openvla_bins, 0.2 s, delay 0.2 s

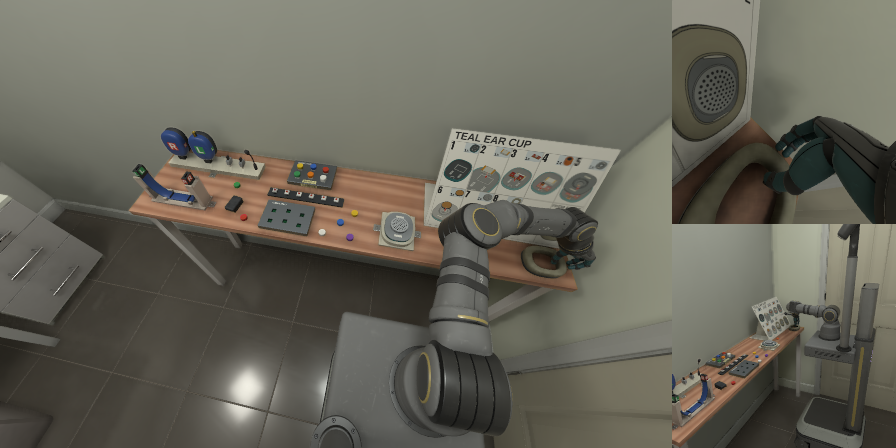R 657 113 757, 0 55 83, 98 18 -12, 31, tips 12 18 104, 20 61 105, 5 61 105. Base. Camera 1477, 0 -55 -83

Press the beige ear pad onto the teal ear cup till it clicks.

128 128 128 128 128 128 60 128 129 128 128 126 128 128 126 128 128 128 128
